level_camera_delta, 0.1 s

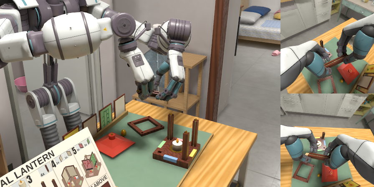R 4 475 1075, -2 90 43, 45 39 -80, 11, tips 21 42 153, 33 74 154, 9 74 155. L 64 503 1122, -57 82 2, -51 -37 78, 27, tips 21 -34 153, 32 -81 155, 10 -81 154. Base. Camera 734, 0 41 91, 100 1 0

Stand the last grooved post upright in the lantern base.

R500500500500500500489t504536484i497483493m499481491 L500499500500500500502t501500501i501497500m499499501 B500500500
